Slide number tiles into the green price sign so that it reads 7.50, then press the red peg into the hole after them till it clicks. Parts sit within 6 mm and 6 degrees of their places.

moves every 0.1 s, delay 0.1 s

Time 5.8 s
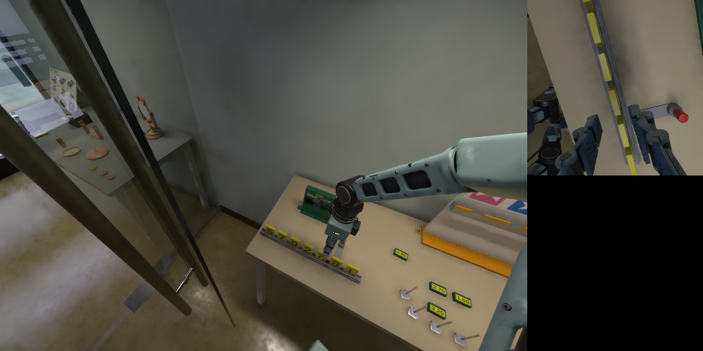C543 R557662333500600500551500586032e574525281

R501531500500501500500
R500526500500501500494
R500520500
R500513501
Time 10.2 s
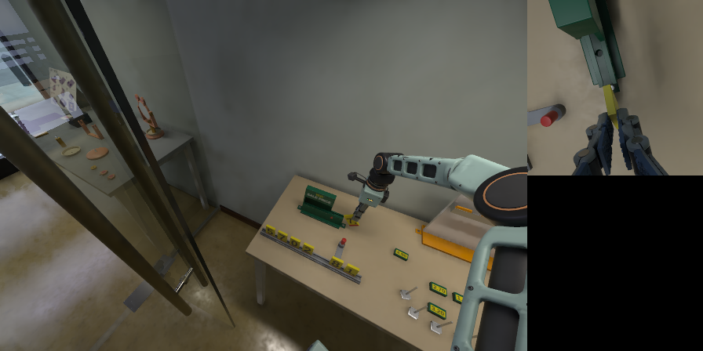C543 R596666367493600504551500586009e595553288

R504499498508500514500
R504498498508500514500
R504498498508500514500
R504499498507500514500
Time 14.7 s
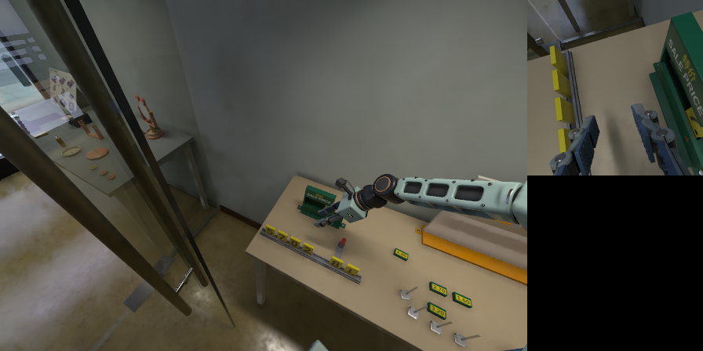C543 R554658360458587525551501586045e602544276

R450508500492500485500
R450508499492500485500
R450508499492500485500
R451508499492500485500
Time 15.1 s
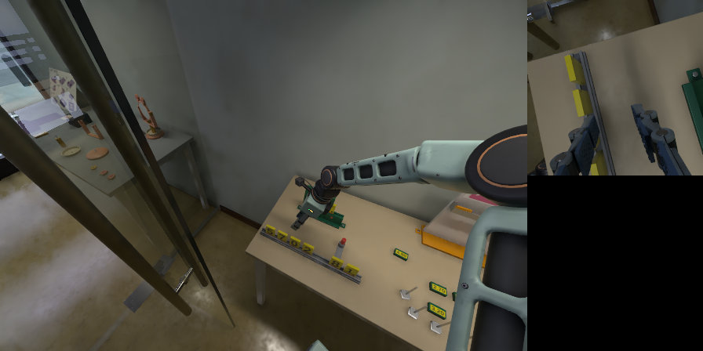C543 R533662360478597512551501586045e571535291

R454507499492500486500
R465506499494500490500
R477504499497500493500
R489502500
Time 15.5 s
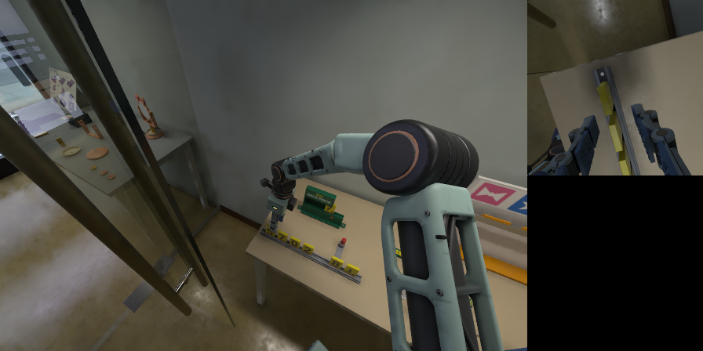C543 R514665360497600501551501586045e546539300

hold
R500500500
hold
R500501500500500500487
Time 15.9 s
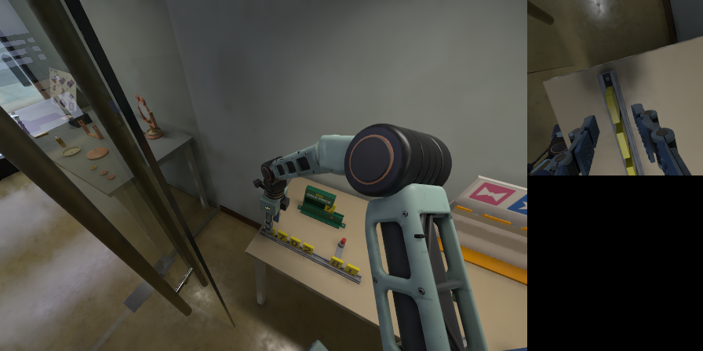C543 R511666360500600500551500586045e542540301

R500509500
R500518499499500500481
R500522499
R500521500
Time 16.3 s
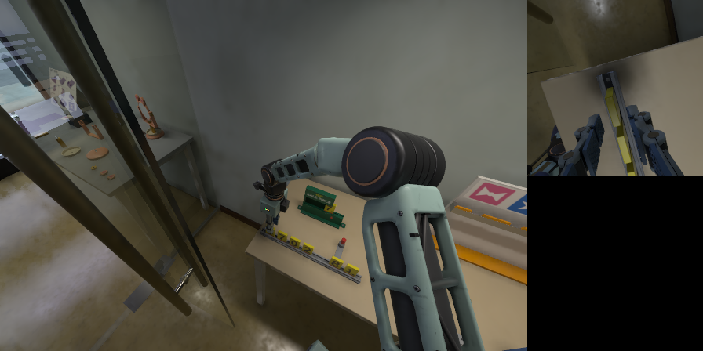C543 R511670360500600499551501586027e542542302

R500517500
R500512500
R500506500
R500502500
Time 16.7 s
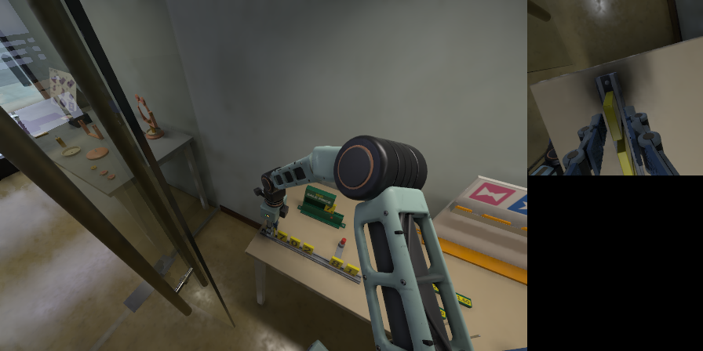C543 R511677360500600499551501586026e541547305

hold
R500500500500500500474
hold
hold
hold
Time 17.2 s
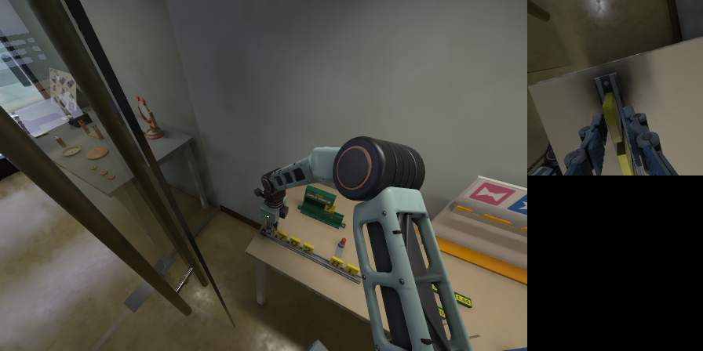C543 R511678360500600499551501586020e541547305

hold
hold
hold
hold
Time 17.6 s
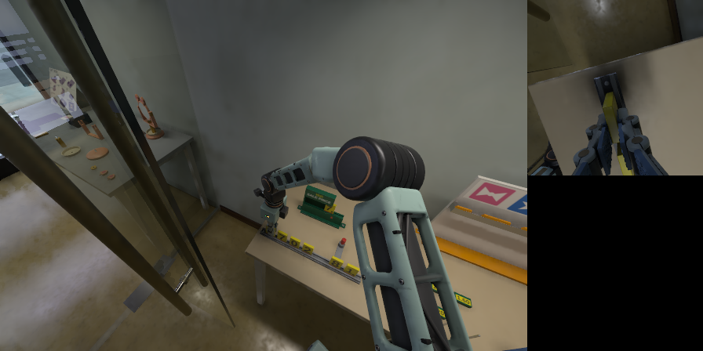C543 R511678360500600499551501586009e541547305

R500489500
R500476500
R500463500
R502459500
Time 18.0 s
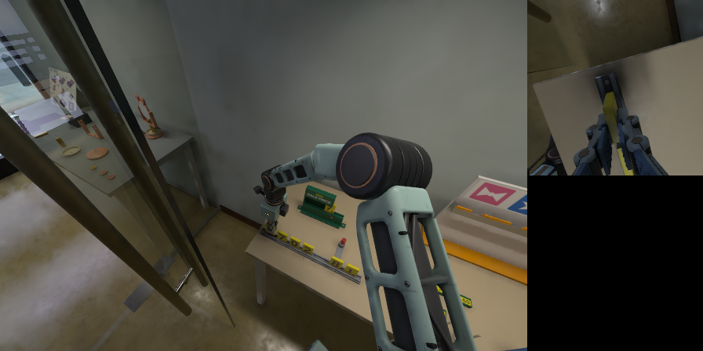C543 R511673360500600499551501586009e541544303

R510465501500500500500
R520477501
R534490503
R545500505
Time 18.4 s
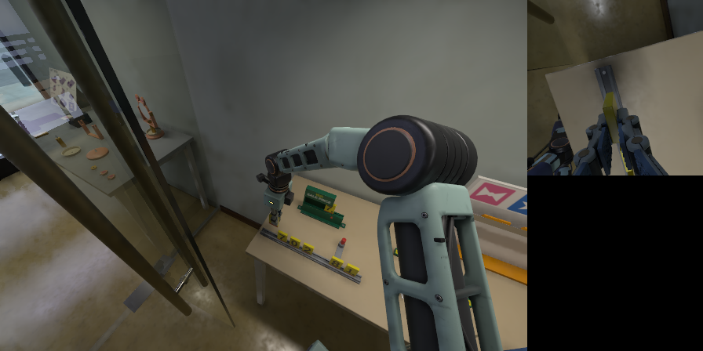C543 R515658360500600500551500586009e545535298

R550504505
R551505505e530504498
R551504505
R551504505
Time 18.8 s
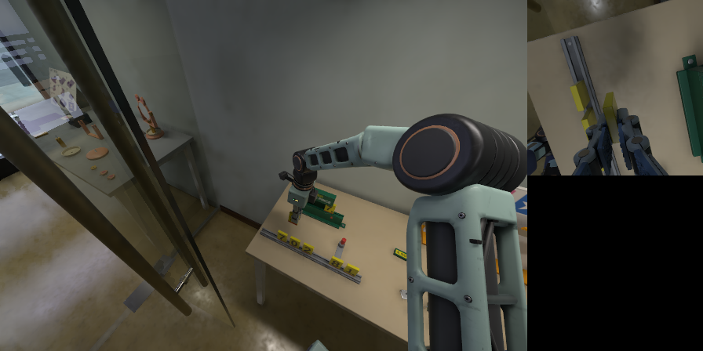C543 R539659362500600499551501586009e560536296

R550504504
R551504505
R552504505
R551504505
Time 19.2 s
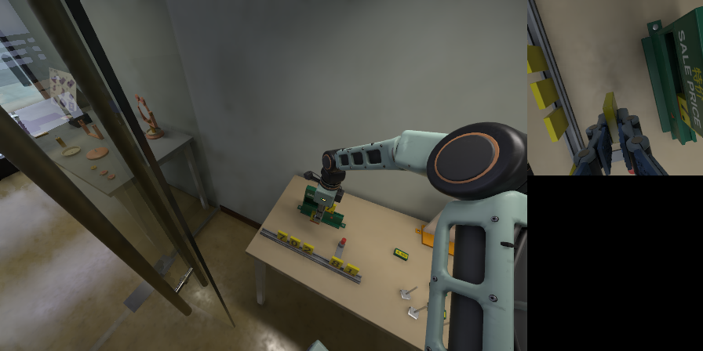C543 R558660363500600499551501586009e569538295

R550505504500499499500
R550504505
R548505505
R544505506
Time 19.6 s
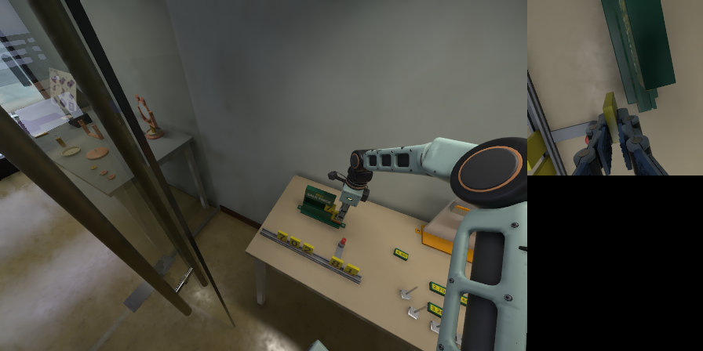C543 R581662365500600499551501586009e579543293

R530508508
R516509509
R505506506
hold
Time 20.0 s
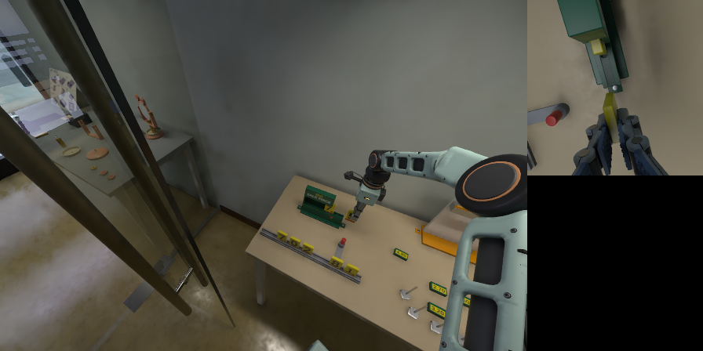C543 R595666368500600499551501586009e585551294

R500500500
R500500500
hold
R497500502
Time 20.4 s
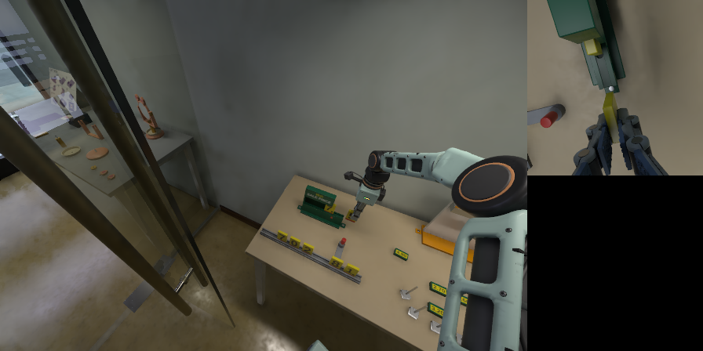C543 R595666368501600499550500586009e585550295

R493501504
R489501506
R488501507
R486502508
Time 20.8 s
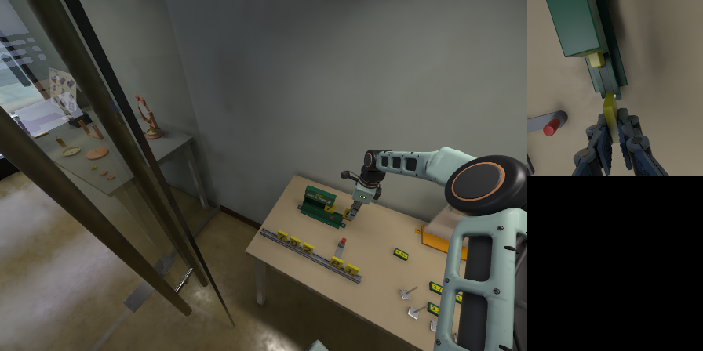C543 R591666371501600499551500586009e583552297

R483503509
R482502510
R482500510
R482500510
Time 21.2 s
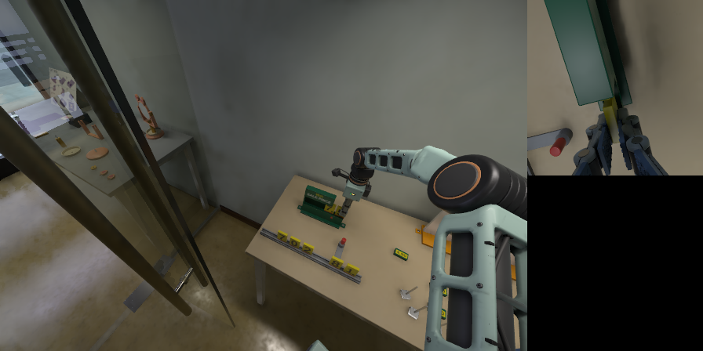C543 R584667375501600499550500586009e578554300

R482501510
R488500507500500501500
R493500504500500501513
hold
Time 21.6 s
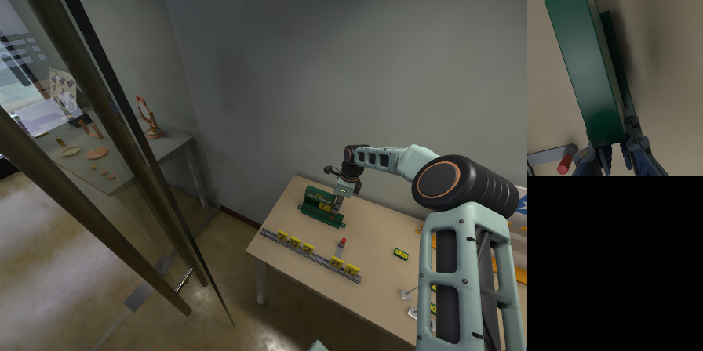C543 R578667378500600499551501586009e576555302

hold
R499500500
hold
hold
R500500500
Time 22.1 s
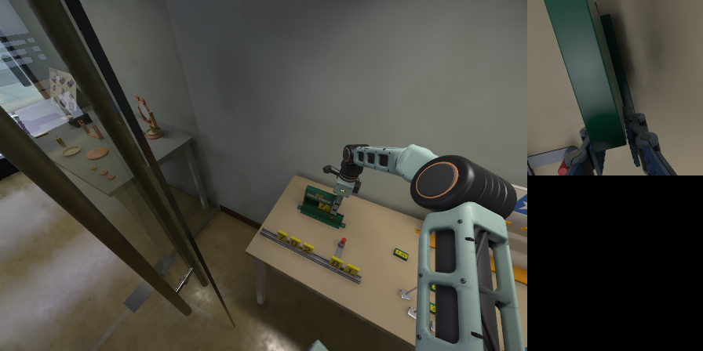C543 R578667379500600499551501586022e575556302

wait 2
R502489499500500500523
R503477498
R503471495
R500473490
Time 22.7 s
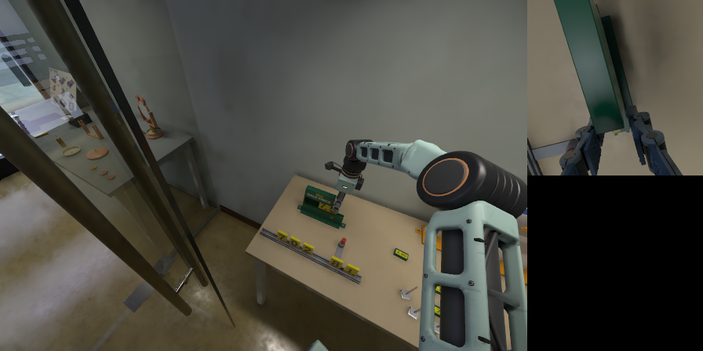C543 R579659378500600499551501586044e576550299

R493483480
R485495471
R476503465
R469506464
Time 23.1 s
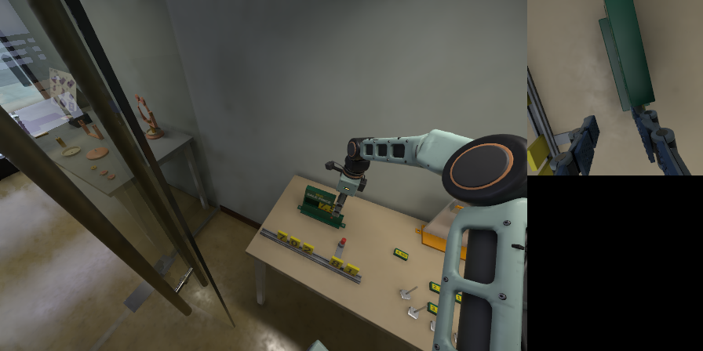C543 R574655368500600500551500586045e575542294

R462509469
R457512475
R454513479
R454512480
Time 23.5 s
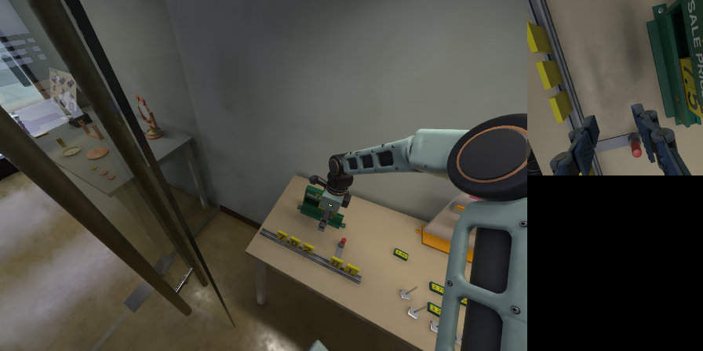C543 R556660356500600500551500586045e569533290

R456512481
R460511483
R470509487
R480506491
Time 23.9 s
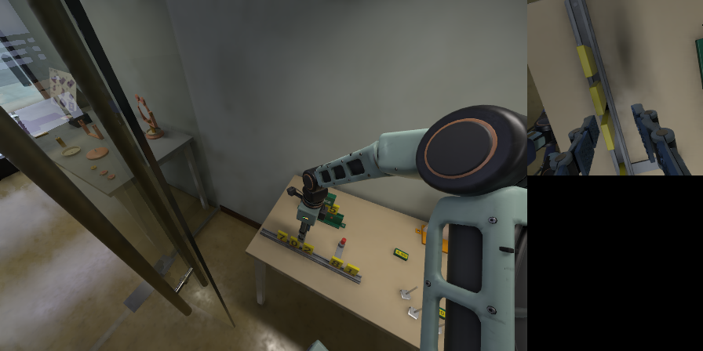C543 R538665348500600499551500586045e559531292

R490503495
R497500499
hold
hold
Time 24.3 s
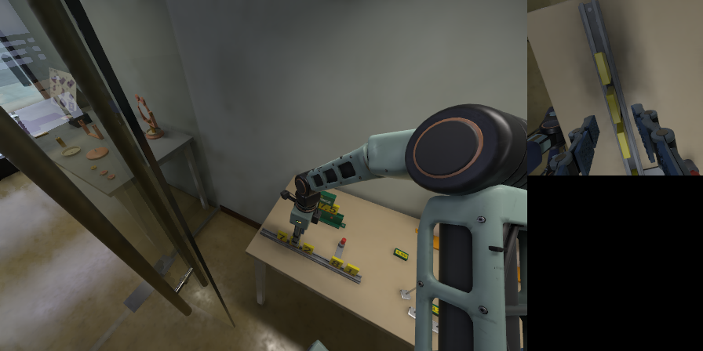C543 R534666346500600499551501586045e555530293

R500509500500501500487
R500518500500501500481
R500522500
R501521500
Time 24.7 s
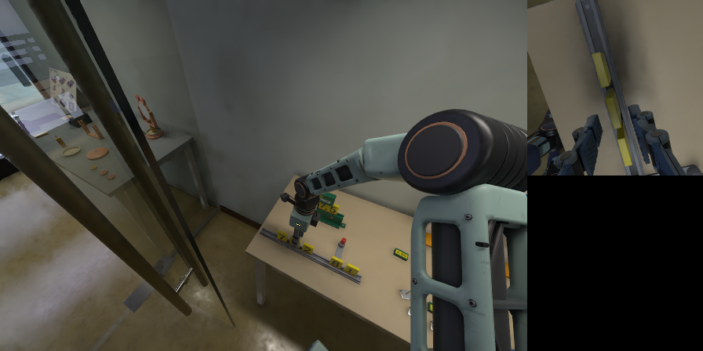C543 R534671346500600499551501586032e555533294

R501517499
R500511500
R500506500
R500502500
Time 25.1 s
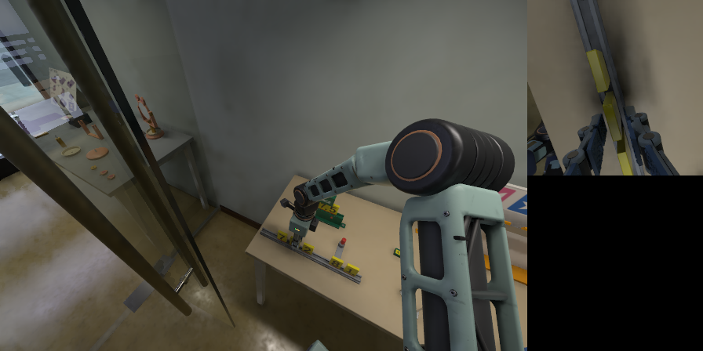C543 R534677346500600499551501586026e555537298

hold
R500500500500500500474
R500500500
hold
hold
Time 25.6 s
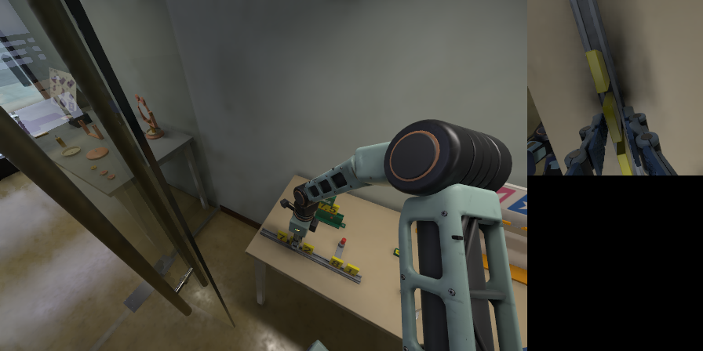C543 R534677346500600499551501586019e554538298

hold
hold
hold
hold
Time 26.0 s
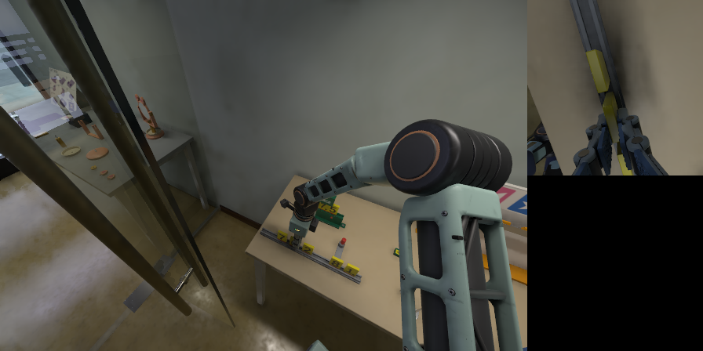C543 R534677346500600499551501586009e554537298

R500488500
R500475500
R501463500
R502458501
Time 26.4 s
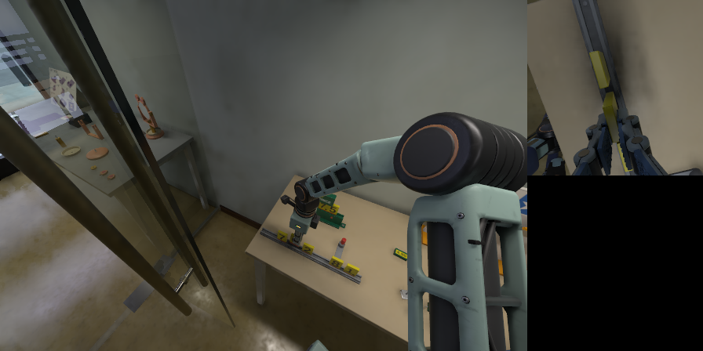C543 R534670346500600499551500586009e555534296

R511465504
R521479507
R534493512
R544502516
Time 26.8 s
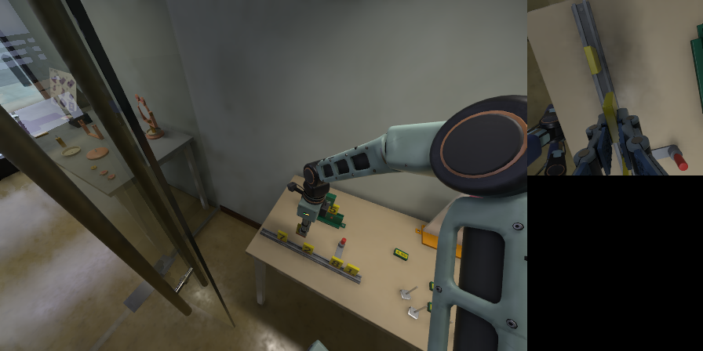C543 R541657348500600499551501586009e559527289

R549507517
R550507517
R550506517
R550506517
